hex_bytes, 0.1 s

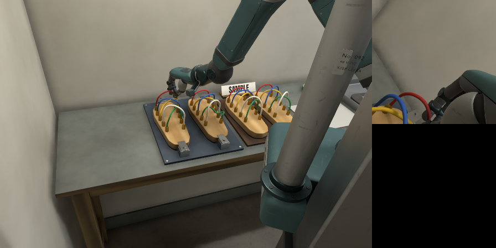R -12 516 841, -22 94 26, -64 -34 69, 0, tips 16 39 124, 22 54 124, 4 52 122. Base. Camera 612, 4 61 79, 100 -6 0

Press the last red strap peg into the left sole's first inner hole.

7F27E78427FF86C8A2FFF80080080080080080080E800807800800800
